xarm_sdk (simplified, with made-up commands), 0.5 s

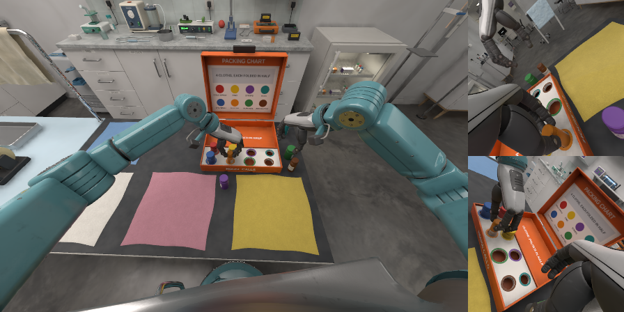R 470 -230 152, 0 0 -100, 94 34 0, 53, tips 15 13 124, 21 81 126, 4 81 125. L 508 -47 82, 1 1 -100, -2 100 1, 14, tips 15 -30 124, 22 -59 125, 4 -60 125. Base. Head -8 52. Camera 155 -10 523, 61 -9 -79, -14 -99 0
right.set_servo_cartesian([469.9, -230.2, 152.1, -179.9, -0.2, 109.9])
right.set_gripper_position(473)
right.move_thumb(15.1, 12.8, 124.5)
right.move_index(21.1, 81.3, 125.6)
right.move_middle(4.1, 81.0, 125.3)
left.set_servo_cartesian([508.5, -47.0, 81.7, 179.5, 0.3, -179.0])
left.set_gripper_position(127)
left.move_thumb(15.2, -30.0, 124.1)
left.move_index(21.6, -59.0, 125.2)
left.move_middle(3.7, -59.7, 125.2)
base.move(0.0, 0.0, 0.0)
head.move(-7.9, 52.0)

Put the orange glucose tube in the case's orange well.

right.set_gripper_position(475)
right.move_thumb(15.2, 12.4, 124.5)
right.move_index(21.1, 81.6, 125.6)
right.move_middle(4.1, 81.2, 125.4)
left.set_servo_cartesian([508.5, -46.9, 71.5, 179.5, 0.3, -179.0])
left.set_gripper_position(4)
left.move_thumb(16.2, -42.4, 120.2)
left.move_index(20.8, -50.4, 122.2)
left.move_middle(4.0, -55.1, 123.3)
base.move(0.0, 0.2, 0.0)
